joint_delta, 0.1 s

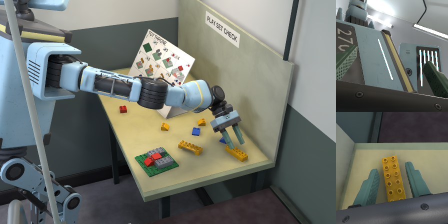R joints 95 59 -94 53 -133 80 109, 493 -731 56, -16 -72 -68, -98 21 0, 44. L joints -2 15 -2 133 135 -74 -135, 233 109 240, -4 -82 57, 63 42 65, 110. Torso joints 436. Base. Camera -590 -1353 987, 62 57 -54, 67 -74 0

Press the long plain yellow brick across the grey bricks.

R499500500501499500502500
